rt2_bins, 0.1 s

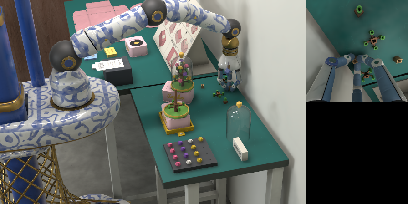R 676 87 15, -1 0 -100, -59 81 1, 7, tips 0 -16 147, 6 4 146, -10 7 147. Base. Camera 89 -1597 1053, 14 84 -53, 98 -19 -5

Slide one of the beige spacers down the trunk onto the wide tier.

0 128 128 128 128 128 128 255 128 128 128 128 128 128 128 128 128 128 128 128
